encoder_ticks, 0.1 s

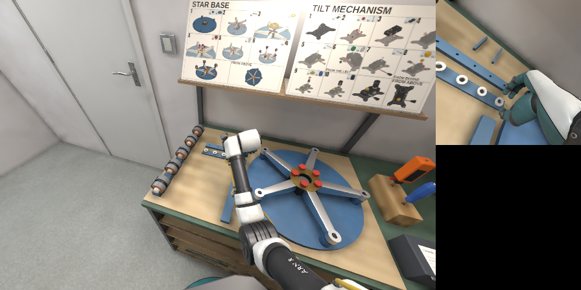R joints 39 -1 86 -20 -84 28, 617 -277 64, 2 -1 -100, 85 -52 2, 27, tips 15 26 124, 24 68 125, 6 68 126, -10 40 66, -22 39 59. Torso joints 246. Base. Head -13 35. Camera 139 -22 608, 72 -18 -67, -22 -98 3
2489,2034,3030,1818,1092,2364,27,15,26,124,24,68,125,6,68,126,-10,40,66,-22,39,59,246,0,0,2048,1903,2449

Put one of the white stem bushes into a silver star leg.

2490,2033,3024,1824,1103,2355,27,15,26,124,24,68,125,6,68,126,-10,40,66,-21,39,59,246,0,0,2048,1903,2449
